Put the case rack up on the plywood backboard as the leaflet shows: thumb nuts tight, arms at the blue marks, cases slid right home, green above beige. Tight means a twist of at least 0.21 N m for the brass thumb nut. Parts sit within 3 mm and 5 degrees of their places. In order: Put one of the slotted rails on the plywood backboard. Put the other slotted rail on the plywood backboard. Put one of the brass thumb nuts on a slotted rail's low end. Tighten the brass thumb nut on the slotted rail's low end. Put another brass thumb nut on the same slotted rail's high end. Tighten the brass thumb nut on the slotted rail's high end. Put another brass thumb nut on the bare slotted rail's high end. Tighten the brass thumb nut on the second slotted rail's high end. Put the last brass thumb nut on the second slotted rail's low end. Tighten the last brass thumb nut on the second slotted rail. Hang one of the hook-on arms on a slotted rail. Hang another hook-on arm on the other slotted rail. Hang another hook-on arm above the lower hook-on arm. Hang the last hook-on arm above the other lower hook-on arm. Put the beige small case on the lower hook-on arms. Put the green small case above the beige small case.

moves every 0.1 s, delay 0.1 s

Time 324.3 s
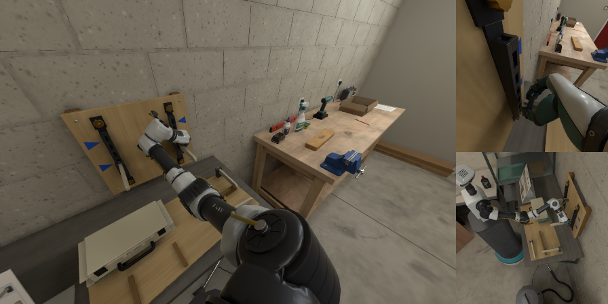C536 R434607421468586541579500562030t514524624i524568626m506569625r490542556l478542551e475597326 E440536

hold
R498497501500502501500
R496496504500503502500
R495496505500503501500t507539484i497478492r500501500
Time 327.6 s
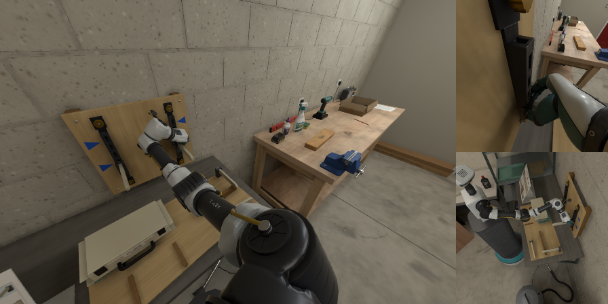C536 R430608426467585542579500562029t514524624i523568626m506569625r490543556l478542551e471591327 E440536

R499505499
hold
R501500497
R502499495
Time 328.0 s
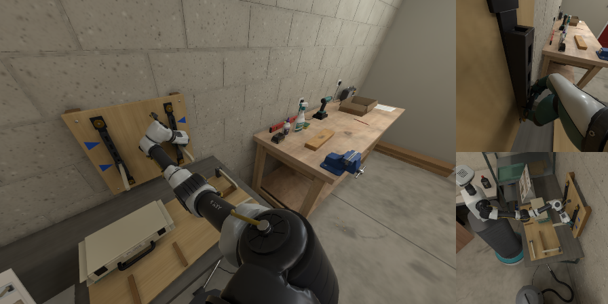C536 R430610426467584542578500562029t515524624i523569626m506569625r490543556l478542551e472592327 E440536

R502499495500500499500
hold
Rt503538484
hold
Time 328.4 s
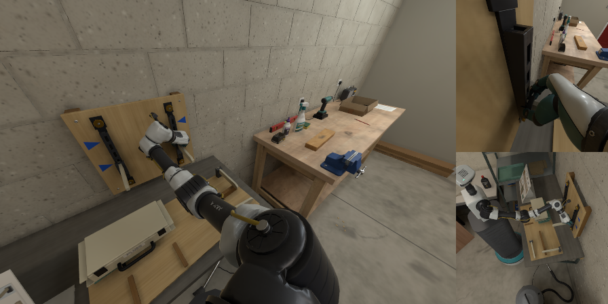C536 R431610425467584542578500562029t516524624i523569626m506569625r490543556l478542551e473594326 E440536

hold
R501498498t501521494i499488497m500490496
R500498499t501500500i500499500m500499500
Rt500498500i500502500m500502500
Rt500497500i500505500m500504500
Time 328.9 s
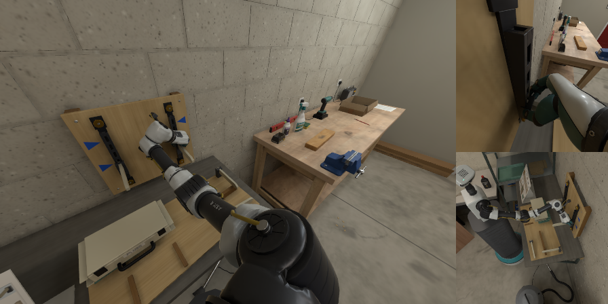C536 R431610425467585542578500562032t516522624i524569626m506569625r490543556l478542551e472594326 E440536

Rt500491500i500510500m500510500r500499502l500499501
R501496498t500490500i500509500m500511500r500500504l500498505
R506488492t500495500i500505500m500505500r500499504l500499504
R513479486r500497504l501498504
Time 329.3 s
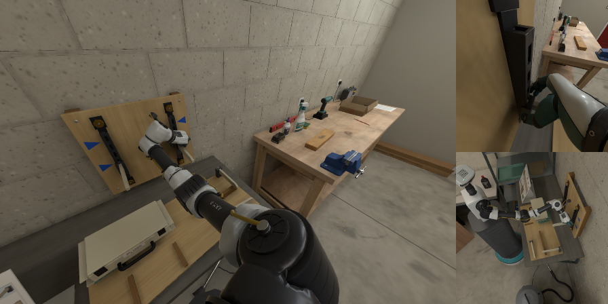C536 R431609425467585542578500562051t516513624i524579626m506580625r490543559l478540553e472593326 E440536

R527473487501501502500t499502500i500499500r500497504l501499504
R540475493501501504500r500499505l501499504
R551490501502502504500
R556510505502502503500r500500502
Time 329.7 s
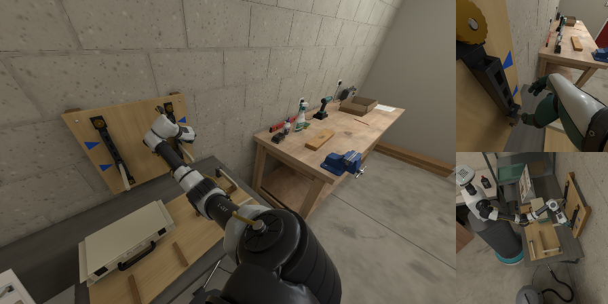C536 R443601422465583543579502561049t515515624i524579626m506579625r490540564l479539558e481599328 E440536

R553529504502502502500r500500501l500500501
R547540499502501501500
R542547494502500500500
R540548492502499500500
